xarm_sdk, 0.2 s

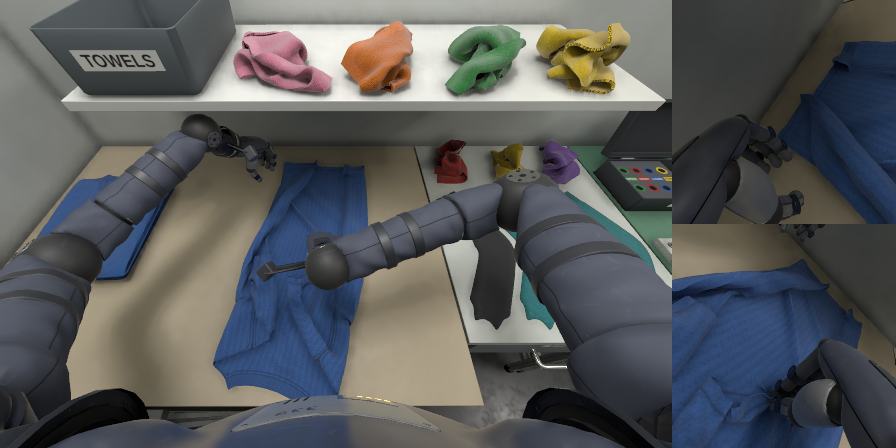R 407 41 33, 0 -1 -100, 99 15 0, 0, tips 15 41 125, 22 51 126, 4 49 125, -12 47 121, -28 49 110. L 664 199 93, 5 -2 -100, -87 48 -5, 34, tips 15 -22 124, 21 -71 126, 5 -72 125, -13 -72 122, -28 -74 109. Base. Head 0 54. Camera 123 0 598, 58 0 -81, 0 -100 0
right.set_servo_cartesian([406.6, 41.3, 33.4, -179.9, 0.3, 98.5])
right.set_gripper_position(0)
right.move_thumb(15.3, 40.8, 125.4)
right.move_index(21.6, 51.0, 125.9)
right.move_middle(4.4, 49.2, 125.4)
right.move_ring(-12.3, 47.3, 121.4)
right.move_little(-28.0, 48.9, 109.5)
left.set_servo_cartesian([664.1, 199.4, 92.7, -177.0, 0.2, -118.9])
left.set_gripper_position(305)
left.move_thumb(14.9, -22.1, 123.9)
left.move_index(21.2, -71.2, 125.7)
left.move_middle(4.5, -71.7, 125.2)
left.move_ring(-12.6, -71.8, 122.0)
left.move_little(-27.7, -73.9, 109.5)
base.move(0.0, 0.0, 0.0)
head.move(-0.1, 54.4)

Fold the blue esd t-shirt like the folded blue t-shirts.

right.set_servo_cartesian([406.2, 44.4, 34.2, -179.9, 0.3, 98.5])
right.move_thumb(19.9, 79.2, 104.3)
right.move_index(18.6, 28.0, 114.8)
right.move_middle(4.5, 39.3, 119.5)
right.move_little(-27.5, 49.7, 109.5)
left.set_gripper_position(306)
left.move_thumb(14.8, -22.2, 123.9)
left.move_index(21.3, -71.2, 125.7)
left.move_middle(4.6, -71.6, 125.3)
left.move_ring(-12.6, -71.8, 121.9)
left.move_little(-28.0, -73.6, 108.8)
base.move(-0.2, 0.0, 0.0)
